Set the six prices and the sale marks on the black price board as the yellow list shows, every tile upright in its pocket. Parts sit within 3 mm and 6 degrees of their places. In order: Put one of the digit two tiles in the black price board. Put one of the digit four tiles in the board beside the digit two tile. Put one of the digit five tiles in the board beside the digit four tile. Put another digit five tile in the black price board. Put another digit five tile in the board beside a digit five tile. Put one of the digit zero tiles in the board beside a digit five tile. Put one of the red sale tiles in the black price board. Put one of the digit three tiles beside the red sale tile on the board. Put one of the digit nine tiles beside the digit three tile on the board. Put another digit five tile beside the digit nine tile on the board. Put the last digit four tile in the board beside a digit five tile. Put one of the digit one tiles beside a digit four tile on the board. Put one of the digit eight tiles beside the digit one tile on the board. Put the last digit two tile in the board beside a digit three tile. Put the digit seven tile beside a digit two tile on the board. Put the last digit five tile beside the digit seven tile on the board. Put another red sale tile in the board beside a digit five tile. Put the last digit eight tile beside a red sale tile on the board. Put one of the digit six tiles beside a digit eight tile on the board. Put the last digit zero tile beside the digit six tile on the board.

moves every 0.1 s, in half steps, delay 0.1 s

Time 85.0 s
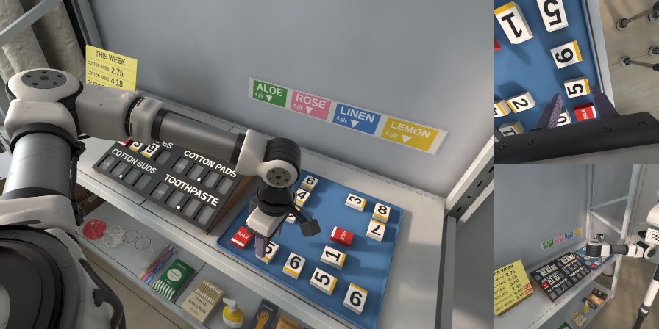C541 R520631340500600500444500417054e433551346

R500500500
hold
R500502500
R498512500
R496522500
R498526500
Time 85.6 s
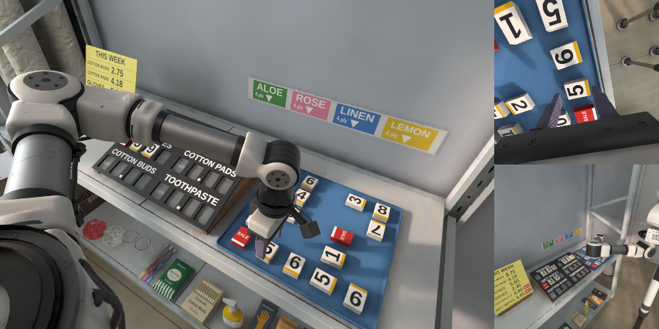C541 R520632340500600500444500417054e433553346

R500522500500500500486
R500514500
hold
hold
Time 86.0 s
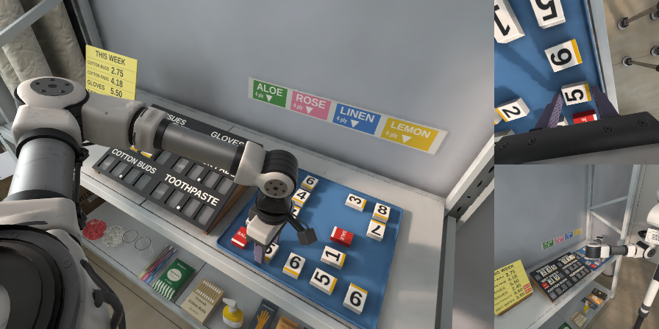C541 R520636340500600500444500417045e433554346

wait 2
R500500500500498500493
hold
R500500500500500500504
hold
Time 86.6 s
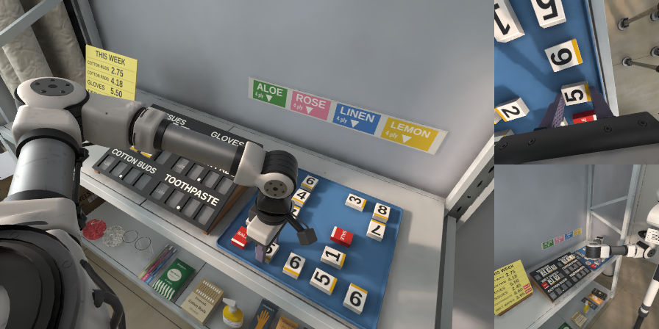C541 R520636340500600500445500417045e433554346

R500492500
R498478502e492498495
R485460513e475484488
R461444529502500498500
R438442549506498497500
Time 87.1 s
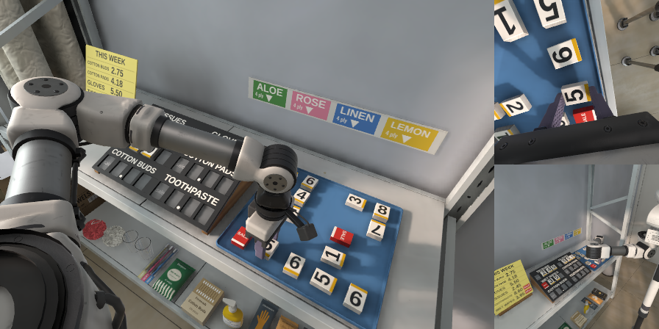C541 R517630342500600500445500417045e427551343

R418452563508498497500
R407460577510498499500
R403468580510496499500
R403474580510496499500
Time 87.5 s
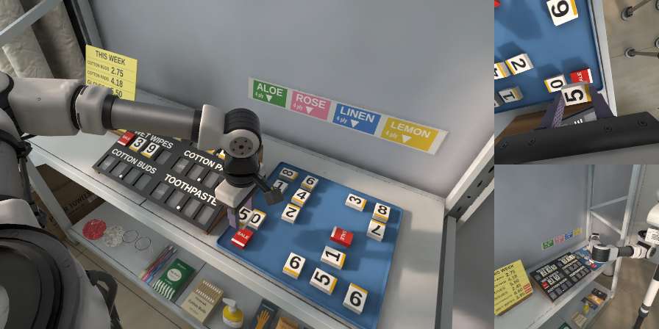C541 R500620356502600507446507416045e410545330

R403478580510498497500e439500437
R401480580510498497500e447510441
R401482580508498497500
R403486582510498497500
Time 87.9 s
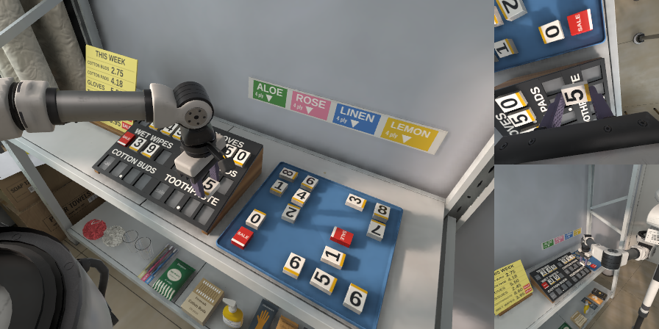C541 R478615374505599514448514416045e398546318

R403490582510498497500
R403494582510496499500
R405498582510496499500
R415506577510498497500
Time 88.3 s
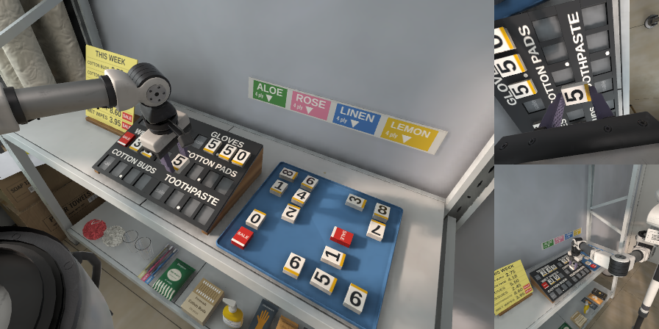C541 R458613391506598521450521416045e394549312

R430518566508498497500
R454526548
R480528528
R497520512
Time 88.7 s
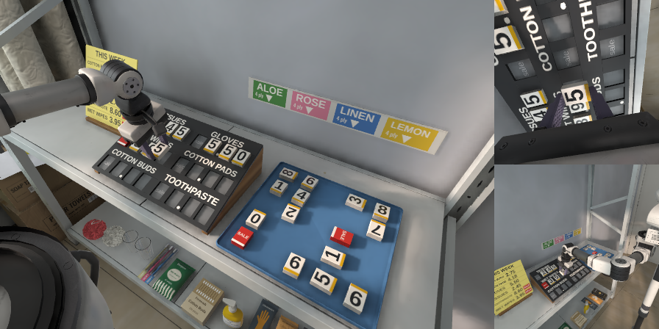C541 R444618404508597525451525416045e393554313

R502510502502500500500
R500502500
hold
hold
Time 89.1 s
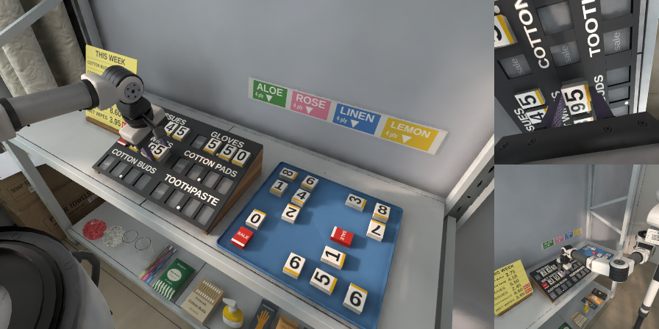C541 R444619405508596526451526417045e393554313

R502508502502500502500
R504514504502498502500
R506516504
R504512504
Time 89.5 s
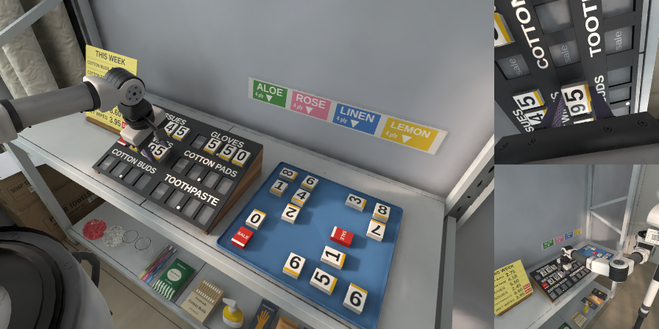C541 R445621405507596526452526416045e394555314

R506508504
R506506504500502498500
R504508502503504492500
R500508502503504486510
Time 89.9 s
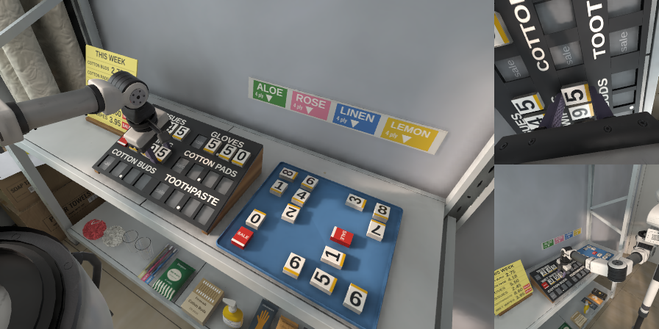C541 R446623406508596526451527417045e394557314

R500506502501502488509
R498504502501502494500
hold
R500502500
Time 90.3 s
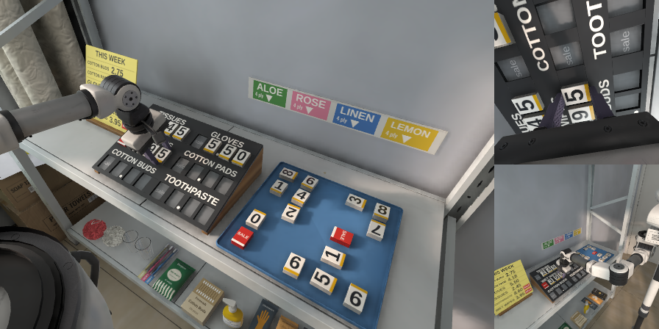C541 R446624406515595528452531418054e393560312

hold
hold
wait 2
R500486496
R503470490
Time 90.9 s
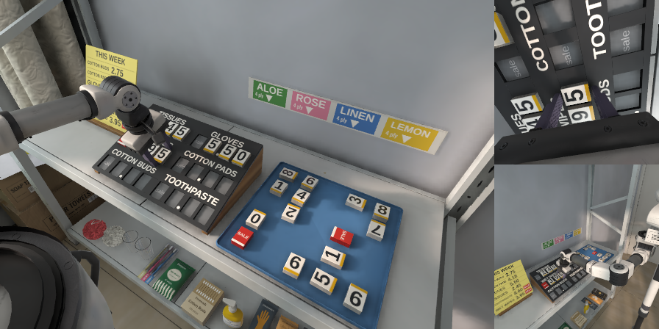C541 R446623406515595528452531418054e392559312

R526454480498500502500
R554450474494500503500
R585456471492500503500
R607464471492502505500
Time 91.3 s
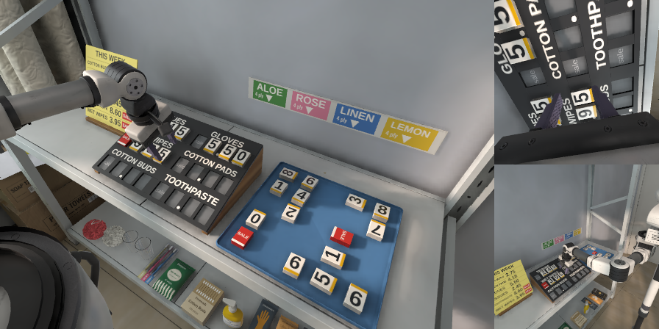C541 R456613401513596524451528417054e395552315

R619474470492502505500
R623482472490502505500
R623488472490502505500
R623492474490502505500
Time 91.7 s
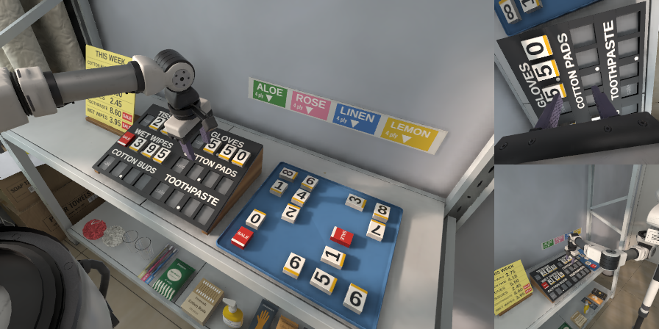C541 R482609395510598517449520416054e407546328

R623496474490502505500
R623500474490502505500
R622504476492502505500
R624508476492502505500
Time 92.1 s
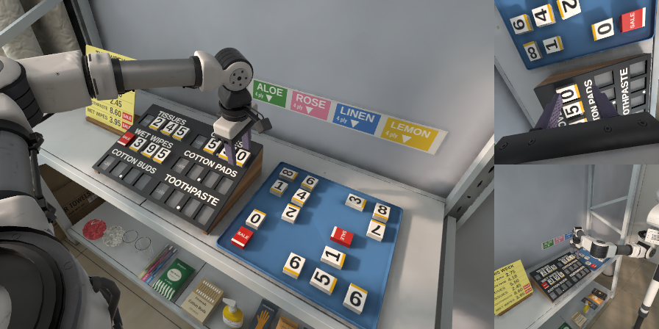C541 R508609389506599510447511416054e426544341

R622516476492502505500
R620524476490502505500
R612540479492502505500
R600554482494502503500
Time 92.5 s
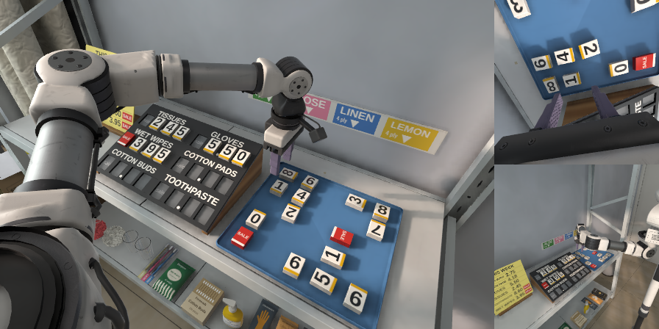C541 R534614384501600503446503416054e450546351

R567570486496500502500
R537574493496500500500
R514560497
R504538498
